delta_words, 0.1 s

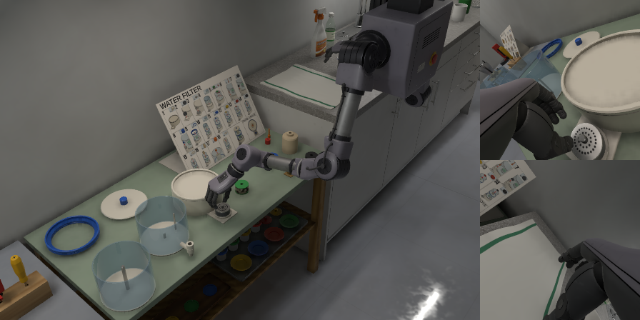R 425 929 2098, 2 95 32, -78 -18 60, 96, tips 15 -12 123, 26 105 124, 5 106 125, -16 106 122, -40 102 103. L -110 1163 1414, -3 100 1, 96 2 28, 28, tips 15 -26 124, 22 -68 126, 5 -68 125, -13 -69 122, -33 -69 109. Base. Camera 1245, -2 57 82, 100 3 0

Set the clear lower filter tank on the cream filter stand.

R near 1 L left 33 up 41 near 35 tipnear 2 cw 6 tipleft 4 open 4t500502500i501498500m500498500r499498500l500498500 B500500500
